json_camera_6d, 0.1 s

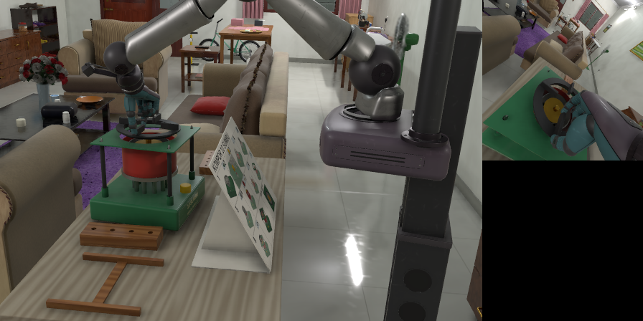R -274 -90 1358, -2 93 38, 21 -37 91, 29, tips 15 17 124, 15 77 126, 6 45 63, -10 43 56, -22 42 51. Base. Camera 666, 3 -94 -35
{"arm": {"position": [-0.274, -0.090, 1.358], "rotation": [-0.977, -0.095, 0.191, 0.213, -0.367, 0.906], "gripper": 0.029, "thumb": [0.015, 0.017, 0.124], "index": [0.015, 0.077, 0.126], "middle": [0.006, 0.045, 0.063], "ring": [-0.010, 0.043, 0.056], "little": [-0.022, 0.042, 0.051]}, "base": [0.000, 0.000, 0.000]}

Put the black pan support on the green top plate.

{"arm": {"position": [-0.275, -0.083, 1.361], "rotation": [-0.979, -0.064, 0.194, 0.204, -0.374, 0.905], "gripper": 0.014, "thumb": [0.017, 0.048, 0.116], "index": [0.019, 0.044, 0.116], "middle": [0.006, 0.045, 0.063], "ring": [-0.010, 0.043, 0.056], "little": [-0.021, 0.041, 0.052]}, "base": [0.000, 0.000, 0.000]}
